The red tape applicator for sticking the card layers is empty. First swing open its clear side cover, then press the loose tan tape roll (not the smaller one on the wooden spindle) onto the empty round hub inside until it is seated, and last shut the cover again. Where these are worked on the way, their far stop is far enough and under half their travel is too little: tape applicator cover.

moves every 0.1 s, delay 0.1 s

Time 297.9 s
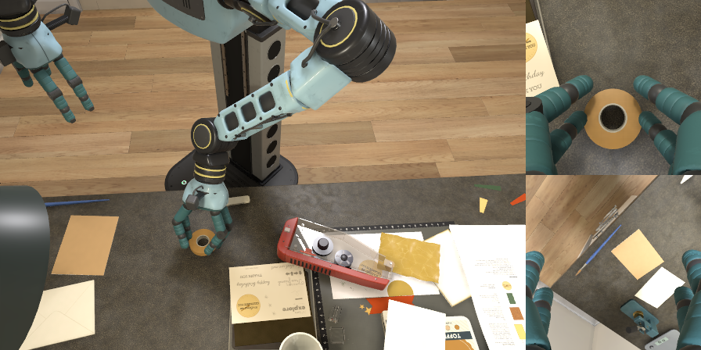C554 R410628391500600500575500434112t519434631i519566631m481566631r481434631e392574465 L471691351482580442404500529033t519524631i519475631m481468633r481531633e536594383

L546492507500506499500m500529491r500471491e532478535
L545492507500505499500m500530491r500470490e544495543
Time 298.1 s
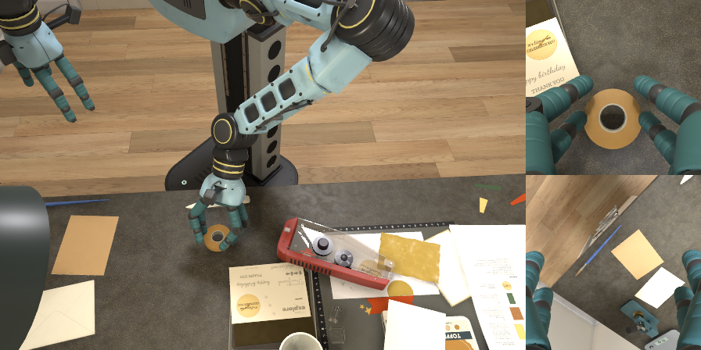C554 R410628391500600500575500434112t519434631i519566631m481566631r481434631e392574465 L478689352479579443406499534033t519524631i519475631m481468632r481531632e540588387

L544492507500505499500m500531490r500469490e551506550
L544493508500505499500m500532489r500468489e545506552
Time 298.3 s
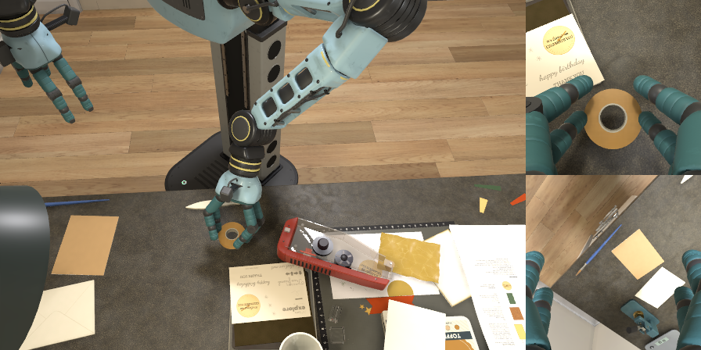C554 R410629390500600500575500434112t519434631i519566631m481566631r481434631e392574465 L486688353478580444407500537033t519524631i519475631m481468632r481531632e546586394

L548494507501503500500m500533488r500467488e536501553
L554494505501500500500m500534488r500466488e527495552
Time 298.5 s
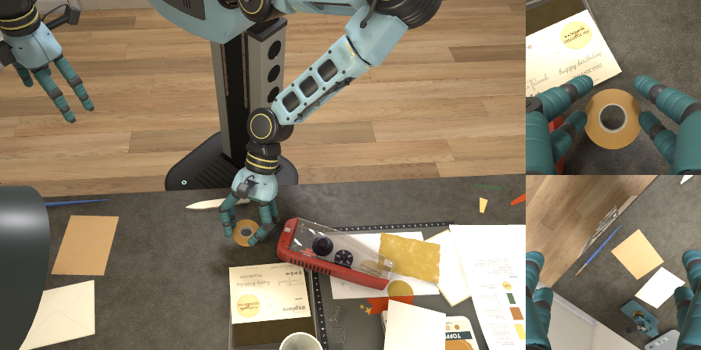C554 R410628391500600500575500434112t519434631i519566631m481566631r481434631e392574465 L493687354476579444408500540033t519524631i519475631m481468632r481531632e554586402

L559495501500496500500m500535487r500465487e521494549
L561496498500493500500m500536486r500464486e516496544
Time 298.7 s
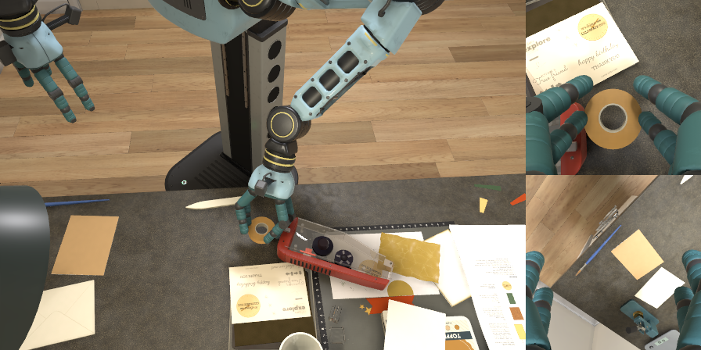C554 R410628391500600500575500434112t519434631i519566631m481566631r481434631e392574465 L501686354475580445409500541033t519524631i519475631m481468632r481531632e560586411

L562498495500489499500m500537485r500463485e513501539
L562499493500487499500m500538485r500463484e511504534
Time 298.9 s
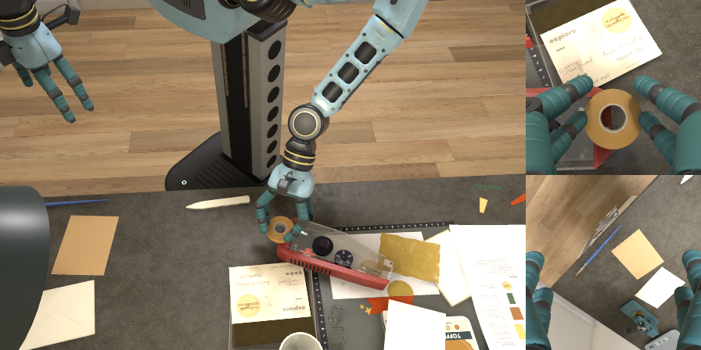C554 R410628391500600500575500434112t519434631i519566631m481566631r481434631e392574465 L511685354477580444407500538033t519524631i519475631m481468632r481531632e563585419

L551506493500489499500m500539484r500462484e511512524
L536514495500492500500e511520515
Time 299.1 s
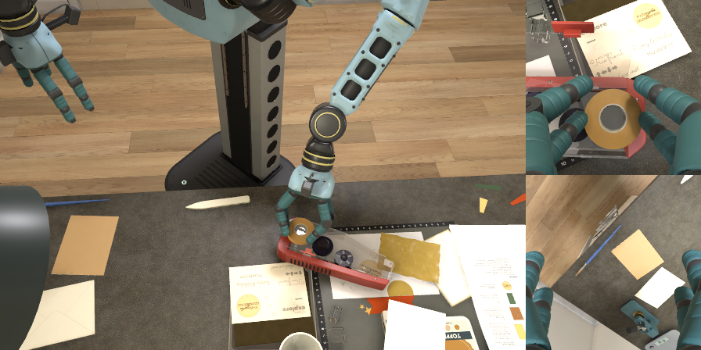C554 R410628391500600500575500434112t519434631i519566631m481566631r481434631e392575465 L521685353481580443405500532033t519524631i519475631m481469632r481531632e565585425

L519518497m500540483r500461484e509524505
L509517499m500541483r500460483e507521502
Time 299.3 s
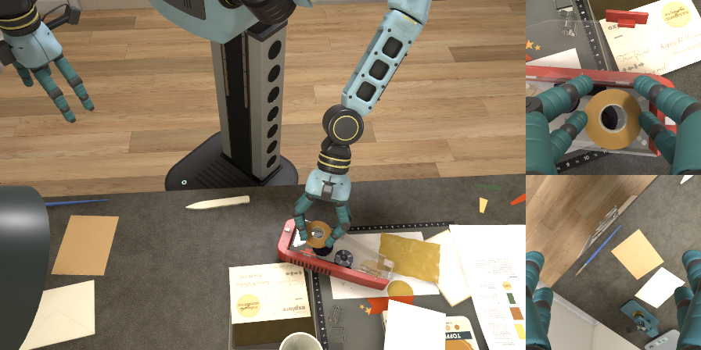C554 R410628391500600500575500434112t519434631i519566631m481566631r481434631e392574465 L529687351484580442404500527033t519524631i519475631m481469632r481531632e567588429

L503511500m500541482e504514499
L501505501m500542482r500459483e502507499
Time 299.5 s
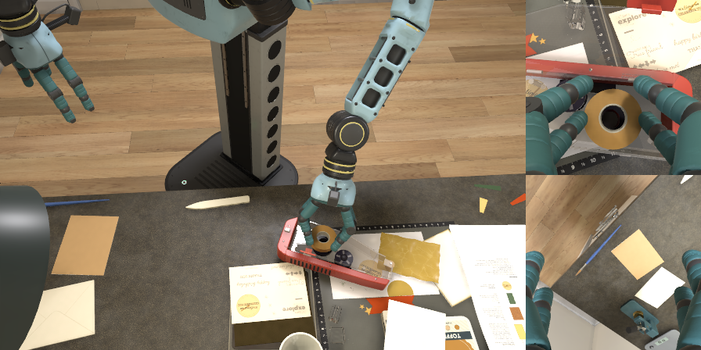C554 R410628390500600500575500434112t519434631i519566631m481566631r481434631e392574465 L531690351484580442403499525033t519524631i519475631m481469632r481531632e568592429

Lm500543482r500458482e501503500
Lm500543481
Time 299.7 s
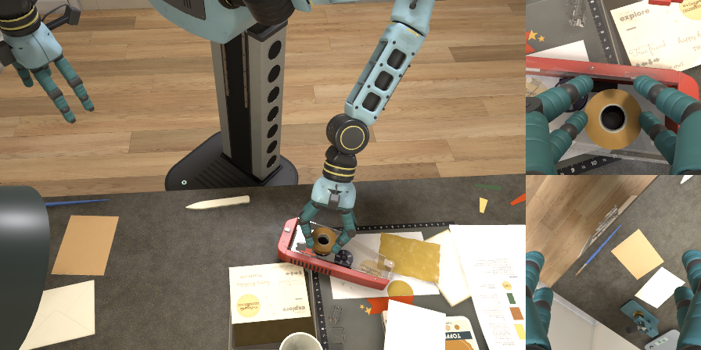C554 R410628390500600500575500434112t519434631i519566631m481566631r481434631e392574465 L531691351485580442403500525033t519524631i519475631m481469632r481531632e568594429

Lm500544481r500457481
Lr500456481
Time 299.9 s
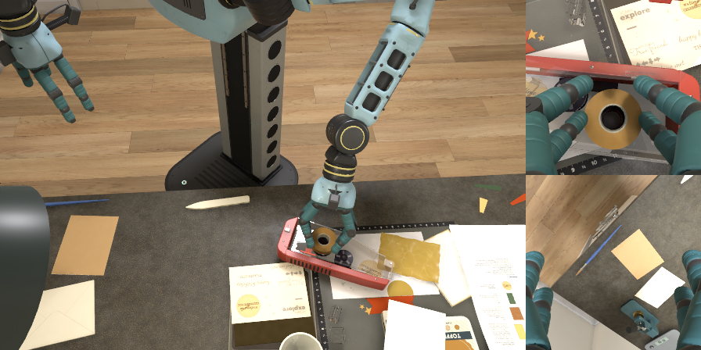C554 R410628391500600500575500434112t519434631i519566631m481566631r481434631e392574465 L531692351485580442403500525033t519524631i519475631m481469632r481531632e568594429

hold
L502499502
L503499503
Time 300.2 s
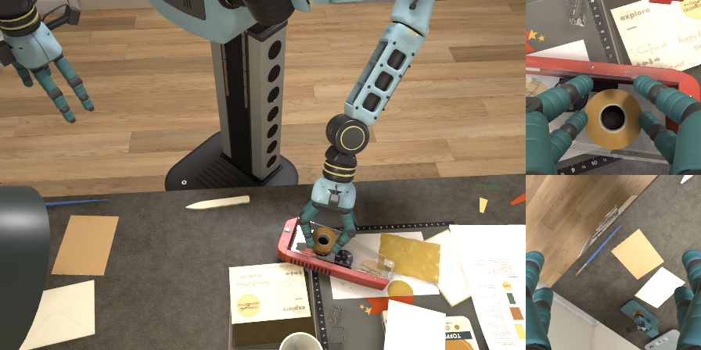C554 R410628390500600500575500434112t519434631i519566631m481566631r481434631e392574465 L531692351485580442403500525033t519524631i519475631m481469632r481531632e568594429

L503501503e502505504
L501503502e503509504
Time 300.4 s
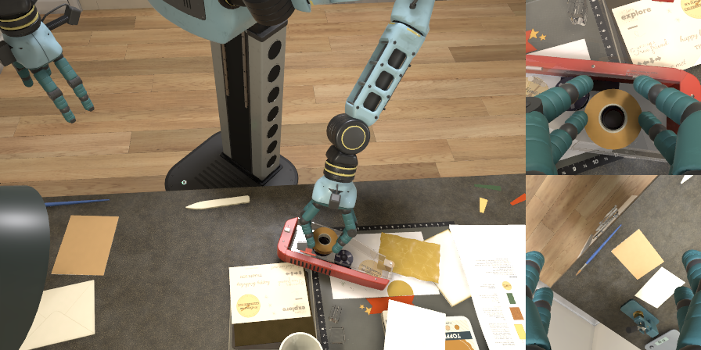C554 R410628391500600500575500434112t519434631i519566631m481566631r481434631e392574465 L532692351485580442403500525033t519524631i519475631m481469632r481531632e568594430

L500507501e504513504
L500509501e503514501
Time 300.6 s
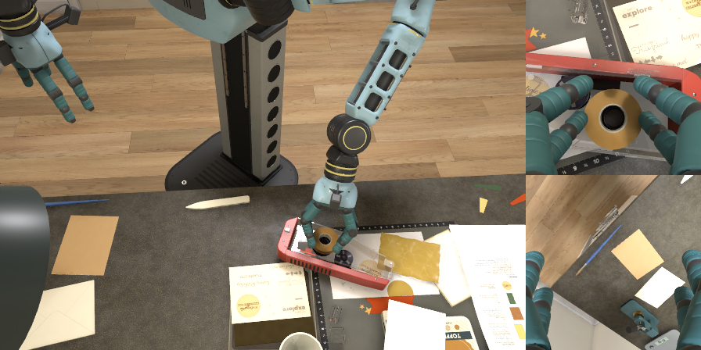C554 R410628391500600500575500434112t519434631i519566631m481566631r481434631e392574465 L532692351485580442403500525033t519524631i519475631m481469632r481531632e569595431

L500511501e503515500
L500511501e503516501
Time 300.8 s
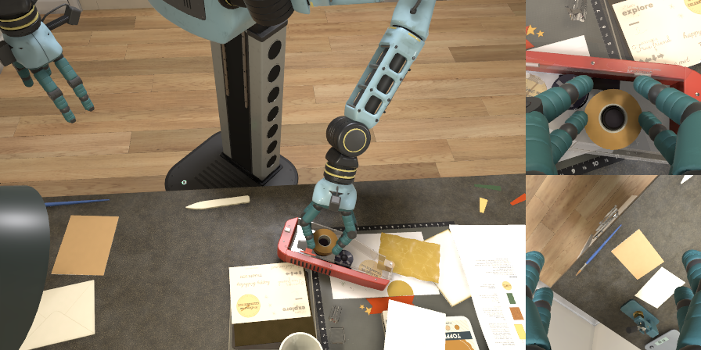C554 R410628391500600500575500434112t519434631i519566631m481566631r481434631e392575465 L532694351485580442403500525033t519524631i519475631m481469632r481531632e569597431

L500512501e502513498
L500510501e501510497
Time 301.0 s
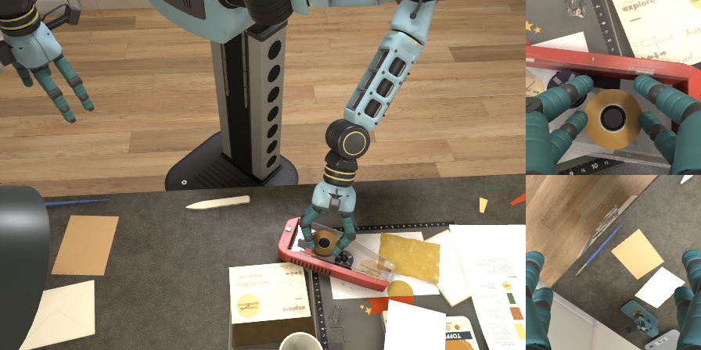C554 R410628391500600500575500434112t519434631i519566631m481566631r481434631e392574465 L532696351485580442403500525033t519524631i519475631m481469632r481531632e570600431

L500508502e500507496
L500506501e500504497
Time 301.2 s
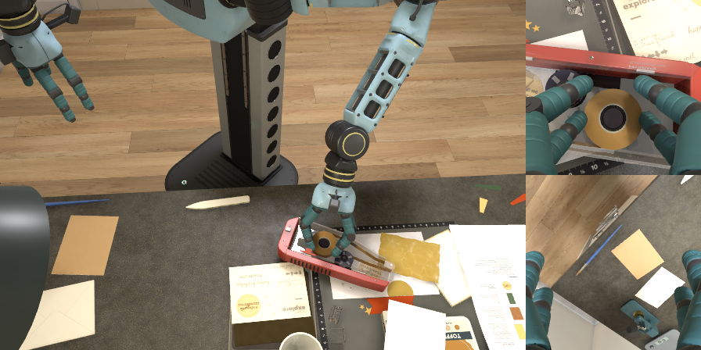C554 R410628391500600500575500434112t519434631i519566631m481566631r481434631e392574465 L532696351485579441403500525033t519524631i519475631m481469632r481531632e570601431

L500502501e500501500
L500498501
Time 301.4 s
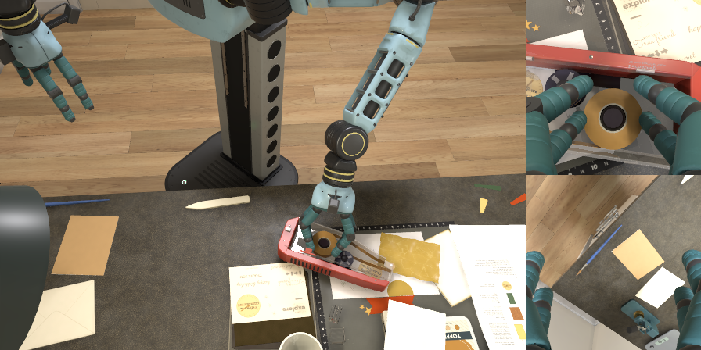C554 R410628391500600500575500434112t519434631i519566631m481566631r481434631e392575465 L532697351485580441403500525033t519524631i519475631m481469632r481531632e570601431

L500498501
hold
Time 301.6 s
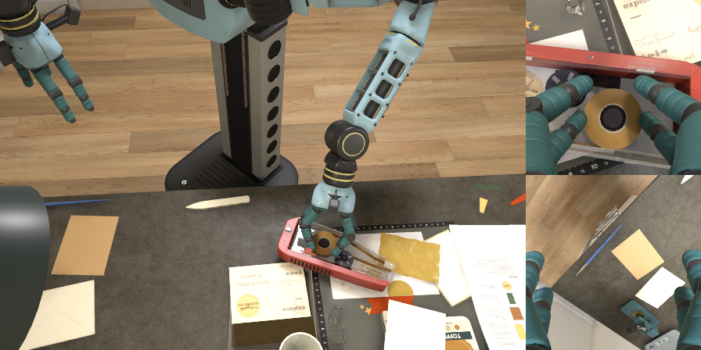C554 R410629391500600500575500434112t519434631i519566631m481566631r481434631e392575465 L532696351485580442403500525033t519524631i519475631m481469632r481531632e570601431

hold
hold
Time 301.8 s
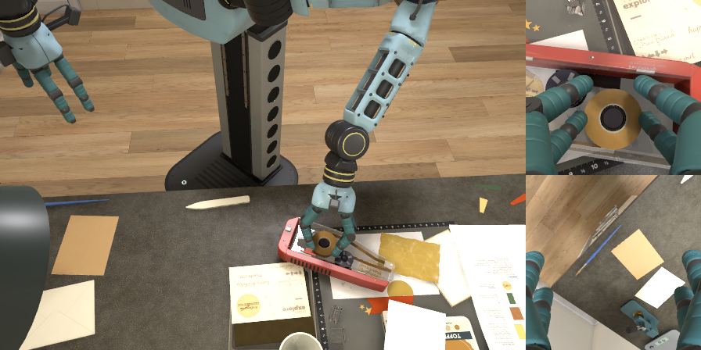C554 R410629390500600500575500434112t519434631i519566631m481566631r481434631e392575465 L532696351485580442403500525033t519524631i519475631m481469632r481531632e570601431

hold
Lt500504500i500497500m500541482r500459482
Lt500515500i500486500m500532488r500468488
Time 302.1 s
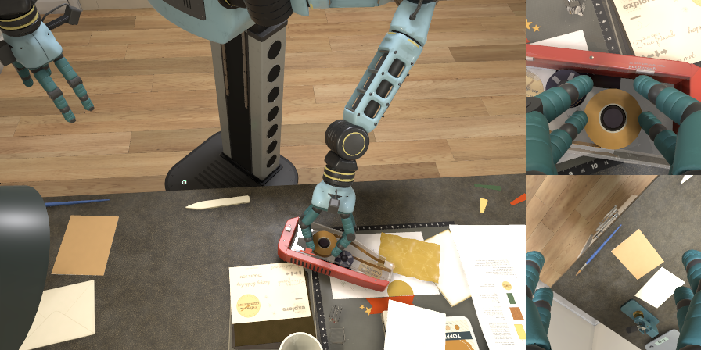C554 R410628391500600500575500434112t519434631i519566631m481566631r481434631e392575465 L532696351485580442403500525033t519524631i519475631m481469632r481531632e570601431

Li500486500m500530489r500470489
Lm500529489r500471489
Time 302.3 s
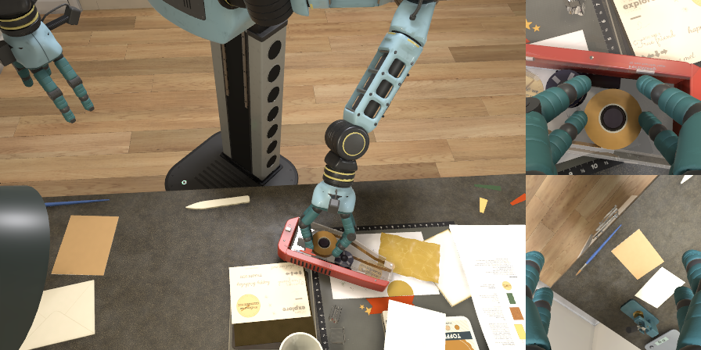C554 R410628391500600500575500434112t519434631i519566631m481566631r481434631e392575465 L532696351485580442403500525042t519530631i519471631m481469632r481531632e570601431

Lm500528490r500472490
Lm500526491r500474491
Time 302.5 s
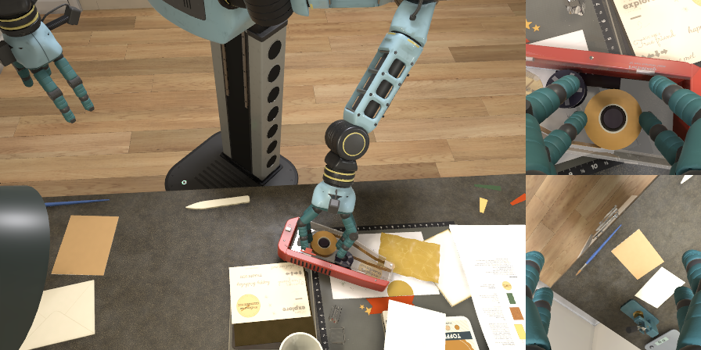C554 R410628391500600500575500434112t519434631i519566631m481566631r481434631e392575465 L532696351485580442403500525059t519538631i519463631m481468632r481532632e570601431

Lm500525491r500475491
Lm500524492r500476492
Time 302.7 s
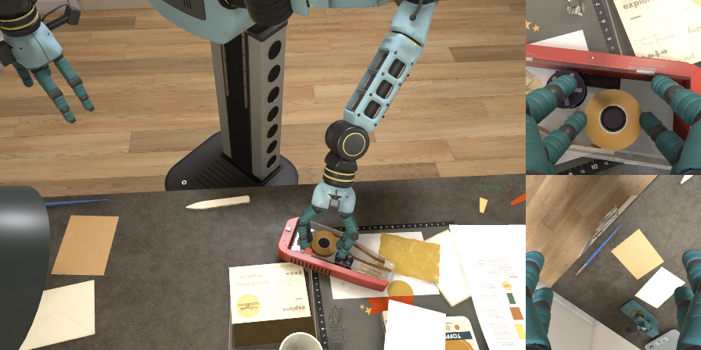C554 R410628390500600500575500434112t519434631i519566631m481566631r481434631e392575465 L532696351485580442403500525062t519539631i519461631m481468631r481532631e570601431

Lm500523493r500477493
Lm500521494r500479493
